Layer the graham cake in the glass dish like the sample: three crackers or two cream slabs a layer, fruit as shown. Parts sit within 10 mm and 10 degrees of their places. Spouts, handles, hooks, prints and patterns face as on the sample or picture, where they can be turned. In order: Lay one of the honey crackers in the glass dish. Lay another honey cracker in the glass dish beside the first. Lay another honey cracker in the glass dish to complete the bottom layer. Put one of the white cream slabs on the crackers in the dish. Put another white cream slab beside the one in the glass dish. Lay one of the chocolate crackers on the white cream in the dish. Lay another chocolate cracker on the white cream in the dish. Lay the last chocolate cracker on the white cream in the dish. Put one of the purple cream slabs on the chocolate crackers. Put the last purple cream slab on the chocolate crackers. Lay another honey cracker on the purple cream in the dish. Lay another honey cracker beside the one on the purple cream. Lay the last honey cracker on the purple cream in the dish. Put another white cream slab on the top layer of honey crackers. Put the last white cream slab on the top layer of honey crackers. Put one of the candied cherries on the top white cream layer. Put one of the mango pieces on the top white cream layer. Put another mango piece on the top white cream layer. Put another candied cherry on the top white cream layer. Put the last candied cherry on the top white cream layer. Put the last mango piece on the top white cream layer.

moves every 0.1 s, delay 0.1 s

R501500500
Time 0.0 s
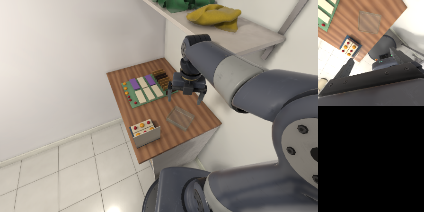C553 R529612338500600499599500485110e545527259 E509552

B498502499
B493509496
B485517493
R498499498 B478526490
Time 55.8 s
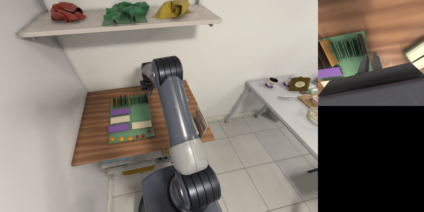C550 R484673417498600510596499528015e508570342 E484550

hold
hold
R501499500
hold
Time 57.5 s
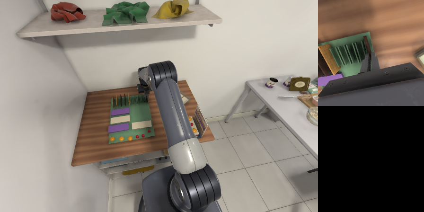C550 R480680418497599510596500526003e506576345 E484550

R500499499
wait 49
R502499499
hold
R501499500
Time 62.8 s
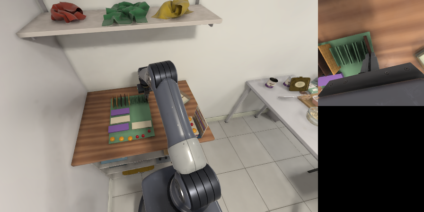C550 R480680418497599510596500526003e506575345 E484550

hold
hold
R501499499500500500506
R501499499500500500495
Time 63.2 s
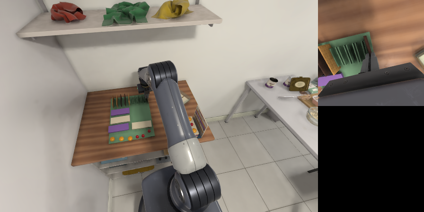C550 R480680418497599510596500526003e506576345 E484550

R501499499500500500497
hold
R500499499500500500504
hold
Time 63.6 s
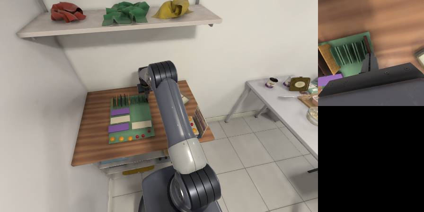C550 R480680418498599510596500526004e506575345 E484550

hold
R501500500
hold
hold
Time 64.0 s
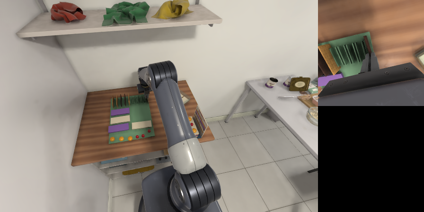C550 R480680418498599510596500526004e506576345 E484550

R501499499500500501506
R501499499500500501505
R501499499500500500505
hold
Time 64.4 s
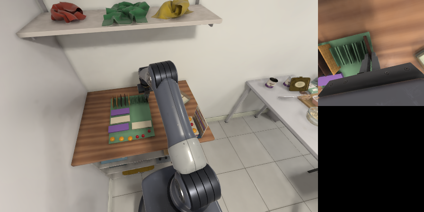C550 R480680418497599510596500526008e506576345 E484550

hold
R500499499500500500497
hold
hold
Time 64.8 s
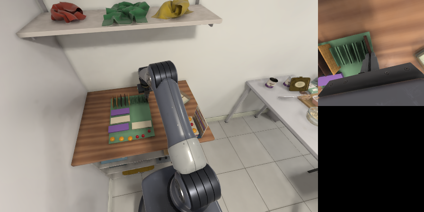C550 R480680418497599510596500526003e506576345 E484550

R501499500
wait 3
R501485499
R502471499
R509466499501498499500
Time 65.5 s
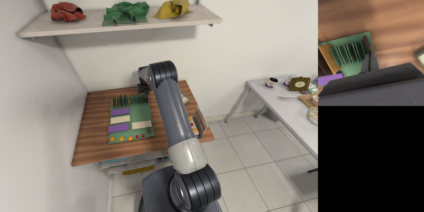C550 R480678418497599510596500526003e506574344 E484550

R520470500503496496500
R541482501505491491500
R560495502507486487500
R569502503508484485500
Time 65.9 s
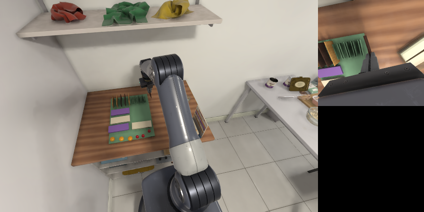C550 R493666419505599516593490536003e513564339 E484550

R569502503508484484500
R569502503507484485500
R568502503507486487500
R567503502505490490500
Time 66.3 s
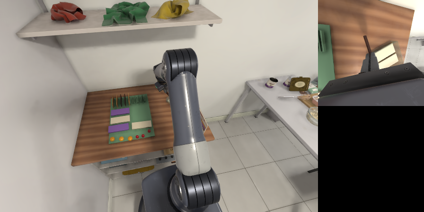C550 R523668420520593530577466554003e523559337 E484550

R562503502503494494500
R551504501502497497500
R536503500
R518501499
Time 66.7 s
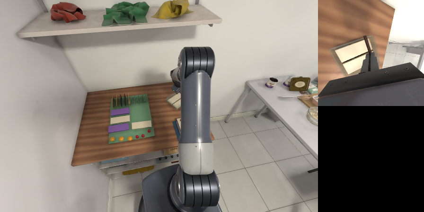C550 R545669421524590535569458559003e531559338 E484550

R506500499
hold
hold
R499508500500501500500
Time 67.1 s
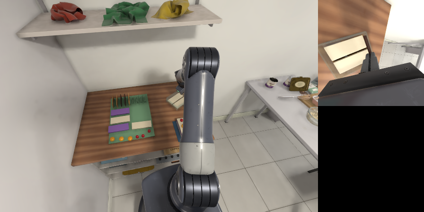C550 R550670421525590535569458559003e534559338 E484550

R499517501
R499518501
R500514500500500500506
hold
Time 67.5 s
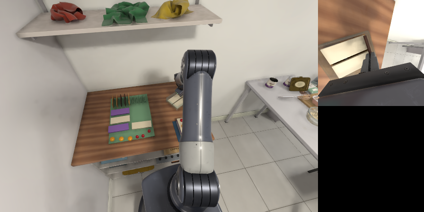C550 R549676422525590535570458558004e534563341 E484550

R500501499
R500499499
R500500499500500500508
R499500498
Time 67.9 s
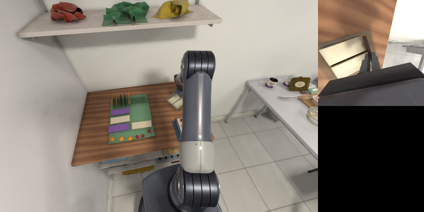C550 R549678422525590535569458558012e534564342 E484550

R497500497
R496501496
R496503496
R496507496
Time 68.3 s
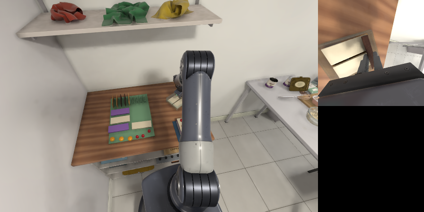C550 R548678421525590535569458558016e533564342 E484550

R497510496
R498507497
R497502496
R494499494
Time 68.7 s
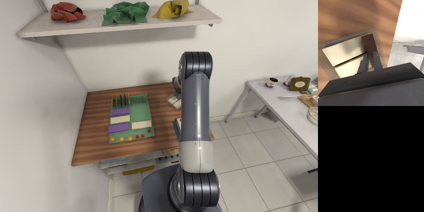C550 R547682420525590535569458558016e532565343 E484550

R491499492
R494499494
R498499497
R500499499
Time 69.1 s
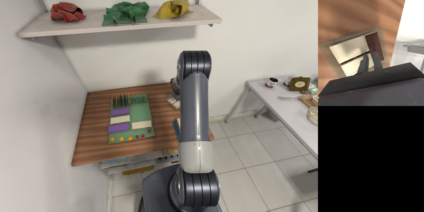C550 R544682417525590535569458558016e531564342 E484550

hold
R500497499
R499485499
R495474499500501501500
R476477497499504503500
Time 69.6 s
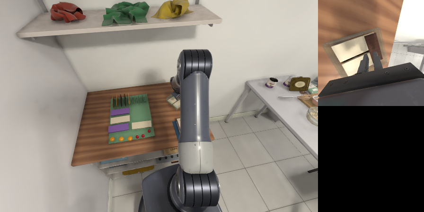C550 R543677417525590535570458558016e530562340 E484550

R455486496497507506500
R441493496497509507500
R437497495496510508500
R435498495496510508500
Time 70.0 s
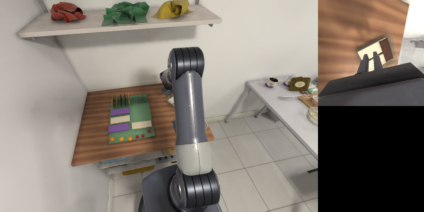C550 R523672416521593529579466551016e523559337 E484550

R435498495496510508500
R435498495496509509500
R436498495496509509500
R436498495497510509500
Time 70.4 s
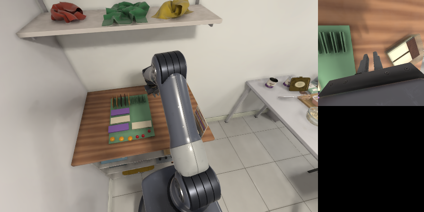C550 R495671414513597520589479541016e511563338 E484550

R436498495497510509500
R436497495496509508500
R436498496496509508500
R438501496497508507500
